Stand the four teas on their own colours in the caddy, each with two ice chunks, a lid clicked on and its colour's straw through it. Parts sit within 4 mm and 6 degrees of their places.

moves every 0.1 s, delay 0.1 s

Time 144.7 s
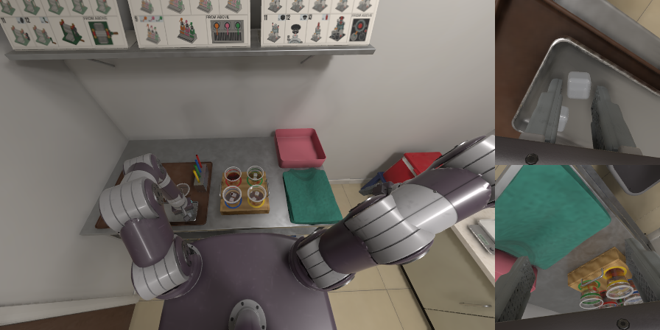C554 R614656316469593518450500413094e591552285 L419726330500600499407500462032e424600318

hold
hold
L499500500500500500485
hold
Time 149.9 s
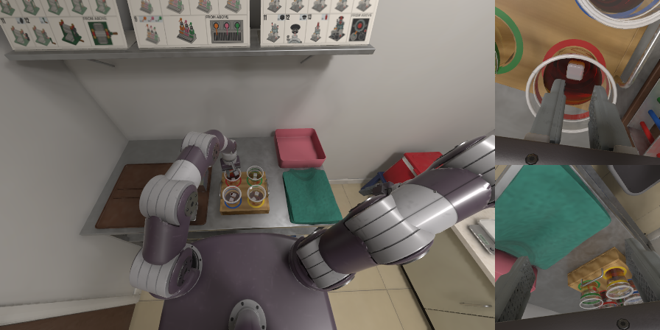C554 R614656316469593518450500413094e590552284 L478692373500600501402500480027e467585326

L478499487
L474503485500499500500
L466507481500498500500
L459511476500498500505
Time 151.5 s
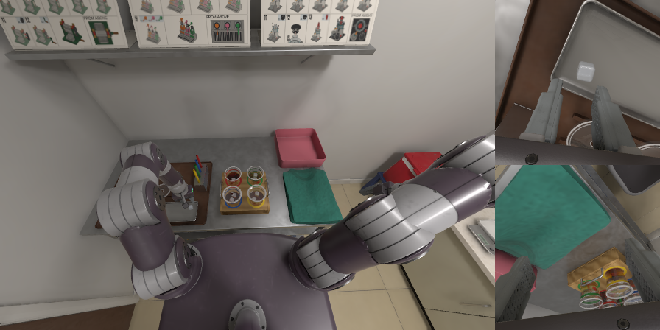C554 R614656316469593518450500413094e591552285 L421712340501600500404501471032e429589318

hold
hold
L500505497500504500500
L499511494500509500500
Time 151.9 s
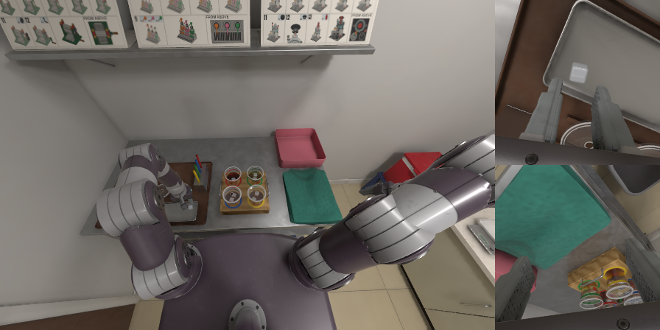C554 R614656316469593518450500413094e591552285 L420712340500600500404500470032e428589318

L499517492500511500500
L500521493500510500500
L500524495500506500500
L500523498
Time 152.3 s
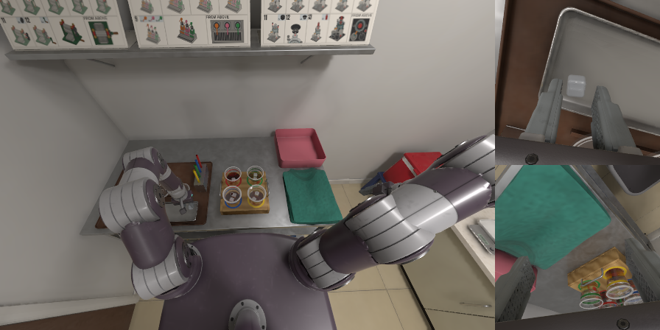C554 R614656316469593518450500413094e591552285 L420719337500600499401500484032e427595319

L500514499
hold
hold
L499499499
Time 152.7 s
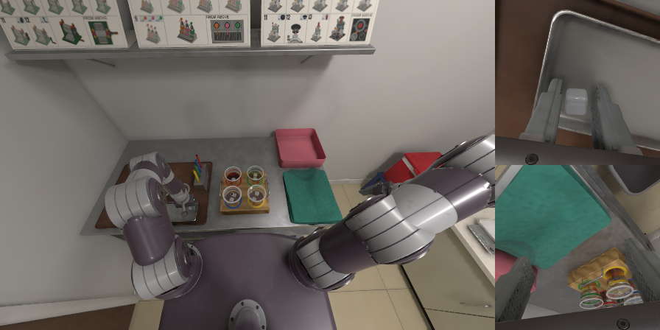C554 R614656316469593518450500413094e591552284 L420726337500600499401500486032e426601320

hold
L499500499501500500485
L500499499
L500499499
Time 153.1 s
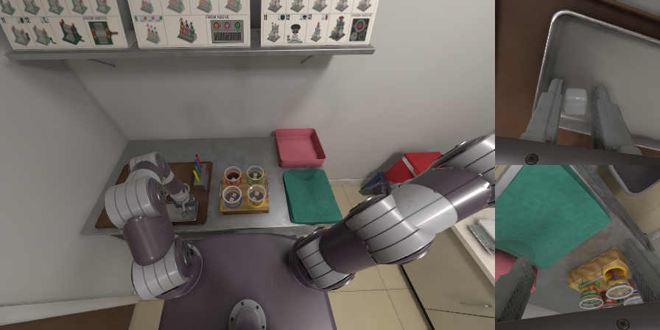C554 R614656316469593518450500413094e591552285 L420726337500600500401500486021e426601320

L500499499500500500500
hold
hold
hold
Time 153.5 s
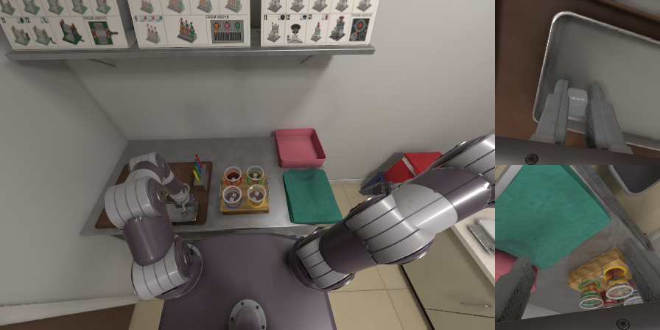C554 R614656316469593518450500413094e591552285 L420726337500600500401500486021e426601320

L500486500
L502472501
L512465508
L523464514
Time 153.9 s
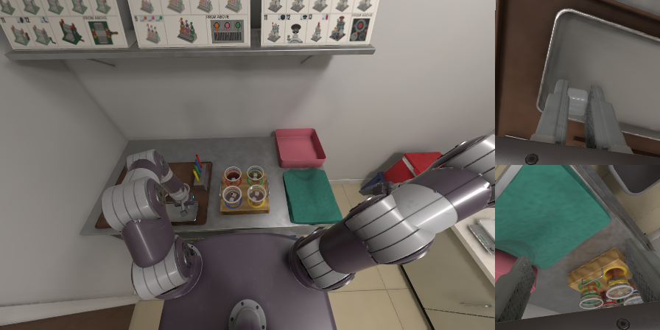C554 R614656316469593518450500413094e591551284 L420722337500600501401500486021e427596319

L533465522
L539469526
L542471527
L541471527
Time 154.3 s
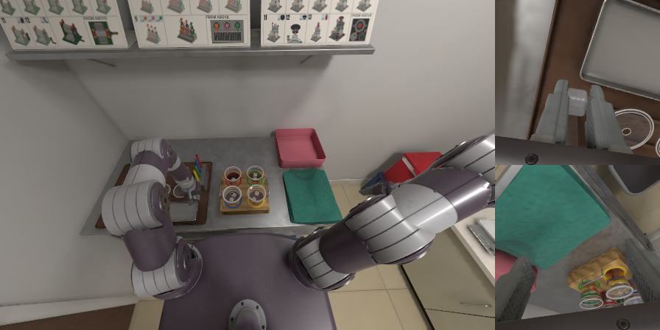C554 R614656316469593518450500413094e591552285 L433706346499600500401499486021e438584320

L541471527
L541472527
L543473529
L544477529
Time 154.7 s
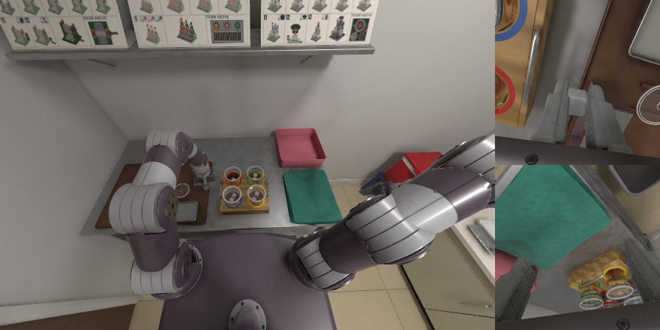C554 R614656316469593518450500413094e591551285 L450694358499600500401499486021e451578321

L545482530
L544489530
L540499527
L534510522
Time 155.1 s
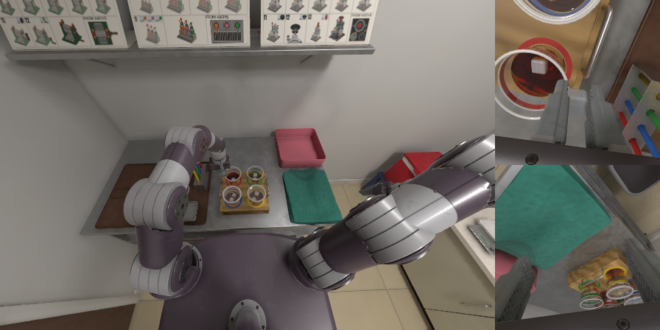C554 R614656316469593518450500413094e590551285 L469687371499600500401499486021e462579324

L522523514
L510533506
L502534501
L499529499501500500510
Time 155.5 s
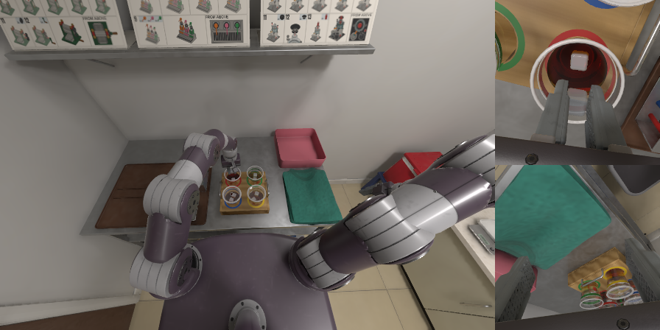C554 R614656316469593518450500413094e590551284 L479696378499600499401499486021e467591329

L499518499501500500506
L499508499
hold
hold
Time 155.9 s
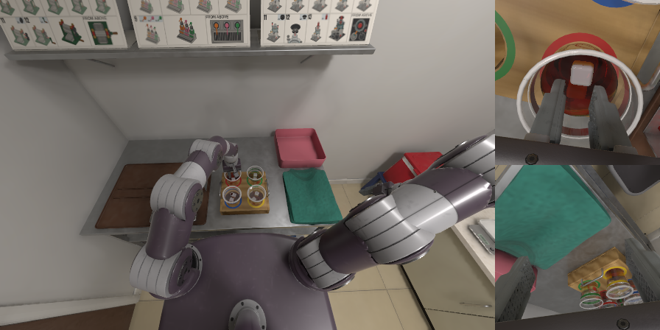C554 R614656316469593518450500413094e590551284 L480704378499600500401499486027e468597330

hold
hold
hold
hold
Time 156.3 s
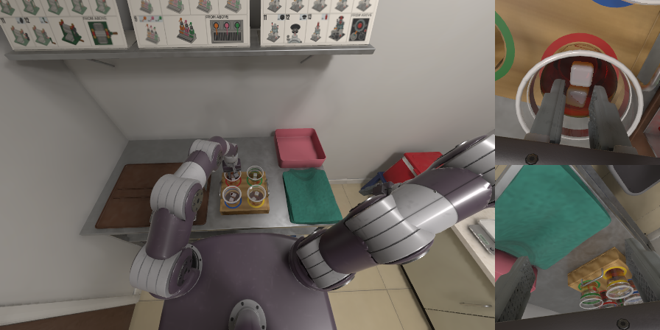C554 R614656316469593518450500413094e590551284 L479704378500600500401500486027e468597330

hold
hold
hold
hold
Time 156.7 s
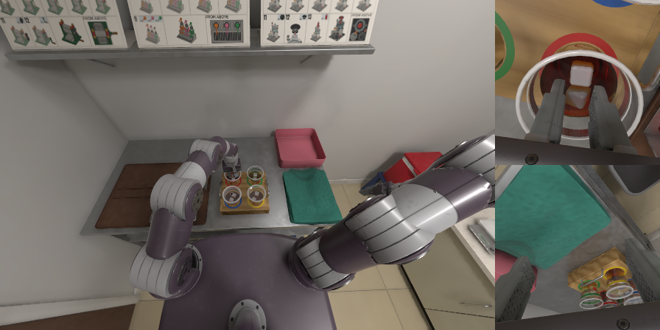C554 R614656316469593518450500413094e590551284 L479704378500600500401500486027e468597330

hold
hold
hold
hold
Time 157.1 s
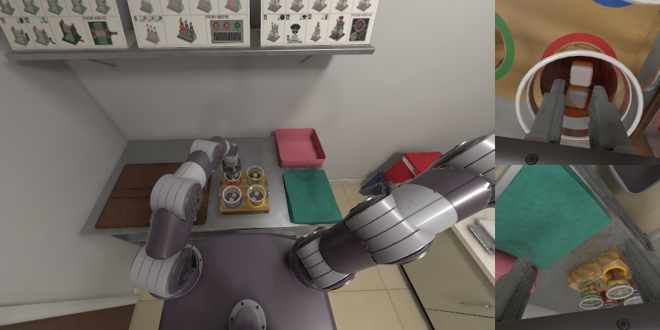C554 R614656316469593518450500413094e590551284 L479704378500600500401500486027e468597330

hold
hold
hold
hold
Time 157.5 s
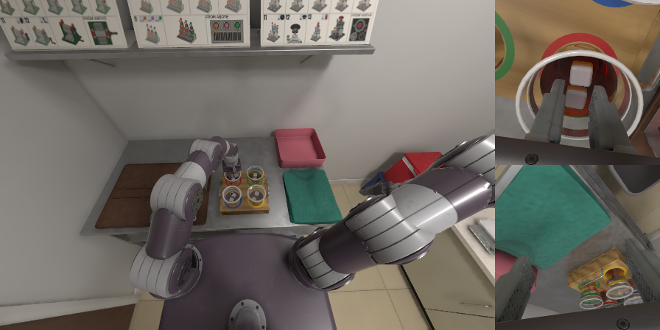C554 R614656316469593518450500413094e590551284 L479704378500600500401500486027e468597330

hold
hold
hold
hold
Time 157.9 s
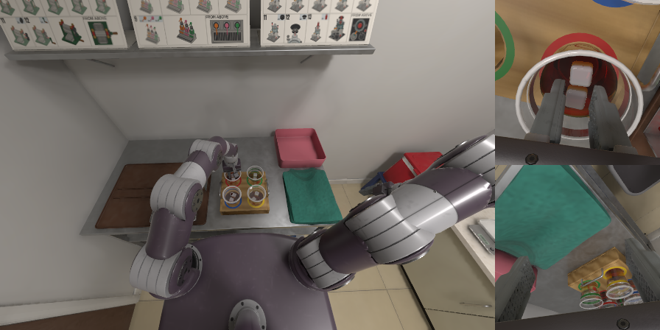C554 R614656316469593518450500413094e590551284 L479704378500600500401500486027e468597330

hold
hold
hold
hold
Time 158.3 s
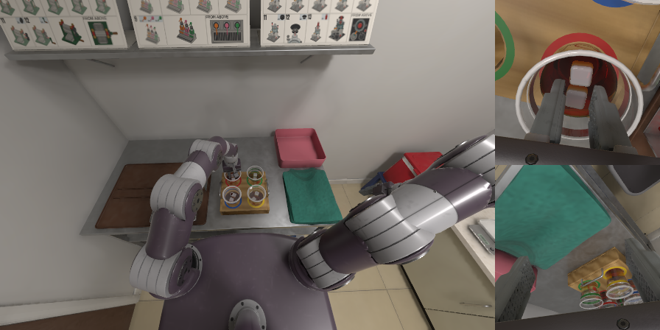C554 R614656316469593518450500413094e590551284 L479704378500600500401500486027e468597330

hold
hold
L499487499
L499474499
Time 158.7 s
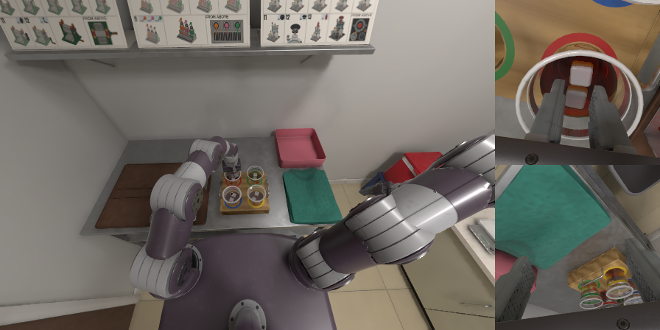C554 R614656316469593518450500413094e590551284 L479704378500600500401500486027e468597330

L497465498
L493465495
L481475491
L468487486
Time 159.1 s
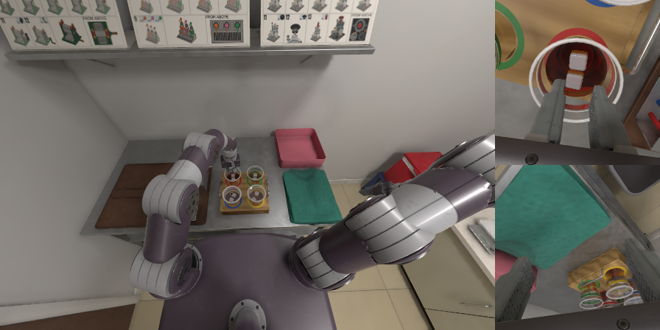C554 R614656316469593518450500413094e590551284 L478692377500600501401500486027e467587327

L458495481
L452499478
L450501476
L450500476
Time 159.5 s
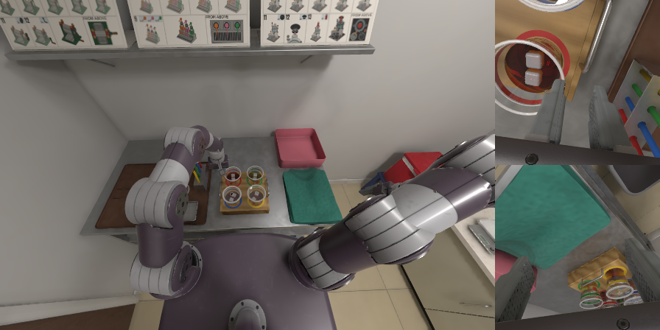C554 R614656316468593518450500413094e590551284 L462689370500600501401500486027e457579324

L449501477
L449502478499499500500
L448505480
L448508483500499501540
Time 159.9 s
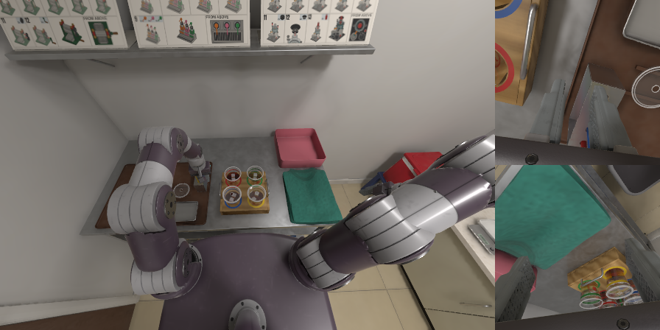C554 R614656316468593518450500413094e591552285 L441689361501600500401501486027e445575321

L447512485500500501540
L447514488500500501540
L447518492500500501528
L449521495
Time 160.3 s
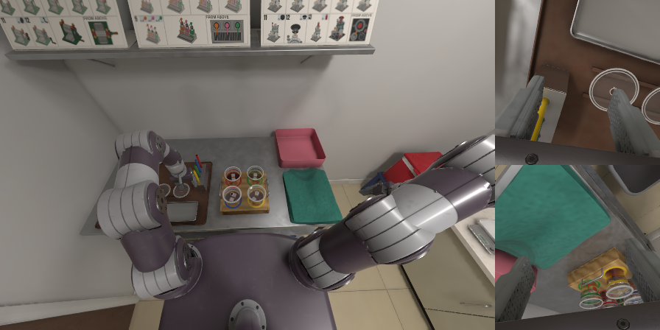C554 R614656316468593518450500413094e591552285 L420694355501600500401501485071e431578319

L450523497
L450524499500499501500
L451524500
L450524500
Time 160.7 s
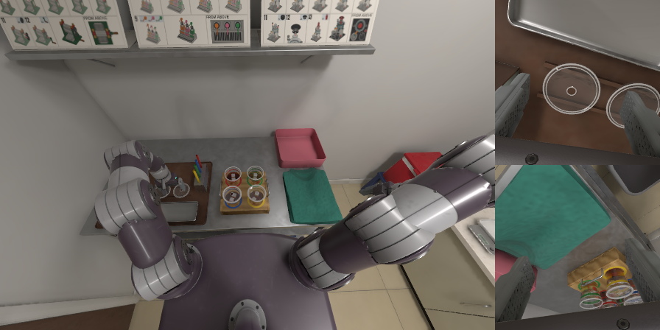C554 R614656316469593518450500413094e591552285 L399704354501600500401501485093e418589319

L452524499
L454523499
L463519499
Re500499500 L474513500e490527495
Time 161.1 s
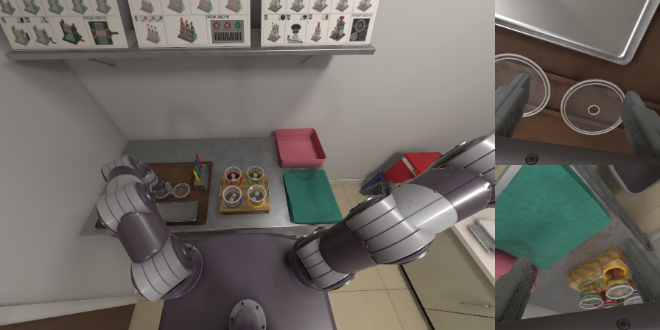C554 R614656316469593518450500413094e591552285 L379714355501600500401501485093e406605318

L486506500
L495502499
hold
hold
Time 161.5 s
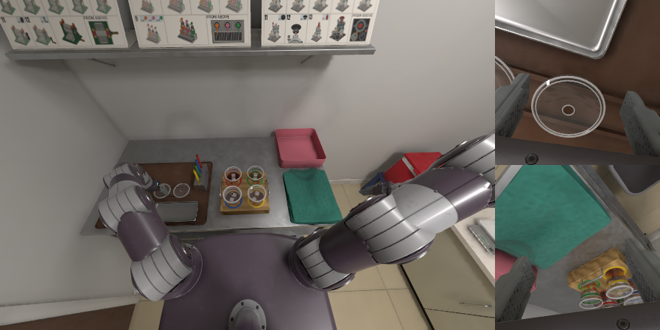C554 R614656316469593518450500413094e591551285 L372718355501600500401501485093e404612316

hold
hold
L500499500
hold
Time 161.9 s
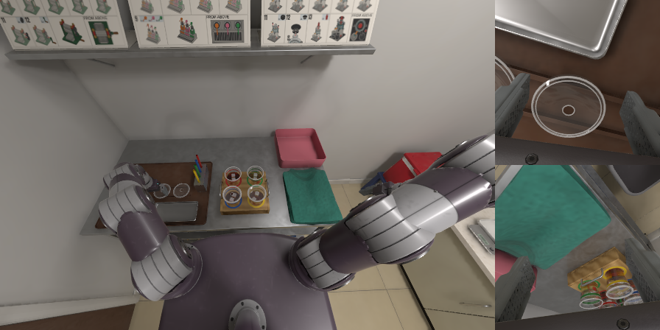C554 R614656316469593518450500413094e591551285 L372718355500600500401500485093e404612316

hold
hold
L502510501
L503520502500499500500
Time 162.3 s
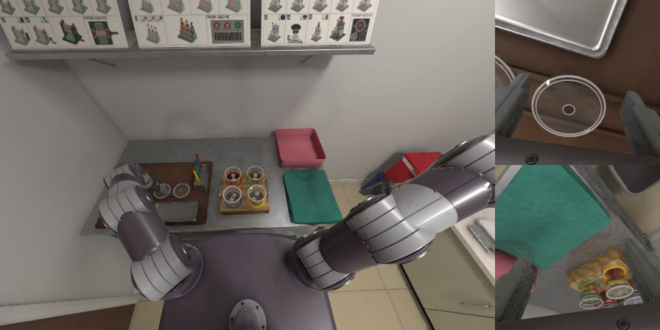C554 R614656316469593518450500413094e591551285 L372718355500600500401500485093e404612316

L502523503
L500519504
L499510506
L499502508
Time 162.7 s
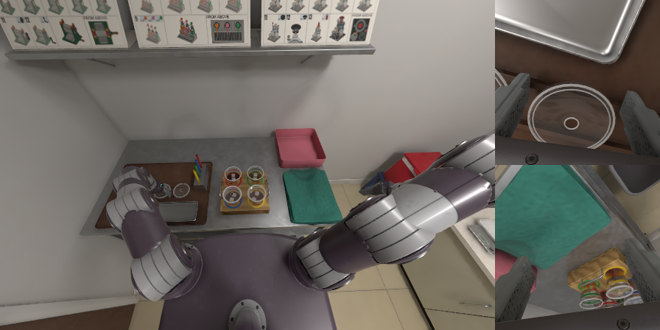C554 R614656316469593518450500413094e591551285 L373727357500600500401500484093e404622317

L499499506
hold
hold
L500499499500500500494
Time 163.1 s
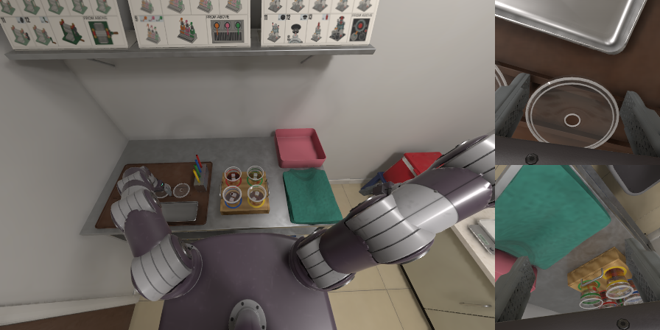C554 R614656316469593518450500413094e591551285 L372727359500600500401500484093e405625318

hold
hold
hold
hold
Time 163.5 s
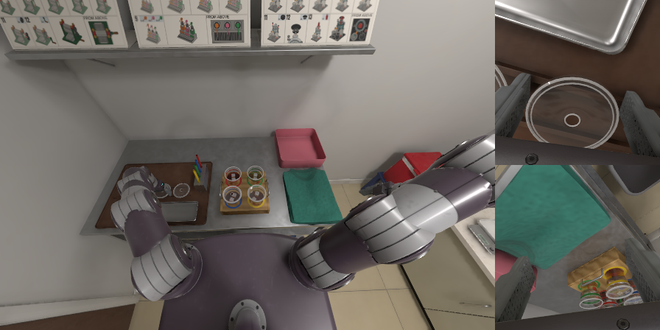C554 R614656316469593518450500413094e591551285 L372727359500600500401500484092e405625318

hold
L502487499
L505475498
L518472494500501500500
L532475490500502500500
